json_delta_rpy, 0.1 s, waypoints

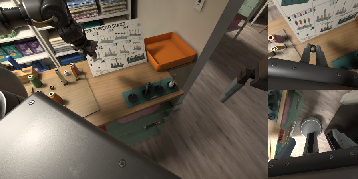R 362 -136 1269, 0 0 -100, 0 -100 0, 110. L 491 511 1076, 43 12 -89, 28 -96 0, 17. Base. Head 29 54. Camera 114 36 1525, 51 29 -81, 49 -87 0

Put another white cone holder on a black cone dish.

{"right": {"position": {"x": 0.1, "y": -1.1, "z": -0.6}, "rotation": {"roll": 0.1, "pitch": 0.0, "yaw": 0.0}}, "left": {"position": {"x": 48.1, "y": -88.6, "z": -0.2}, "rotation": {"roll": 0.0, "pitch": 0.0, "yaw": 6.1}, "grip": 0.00}, "head": {"pan": -0.7, "tilt": 0.0}}
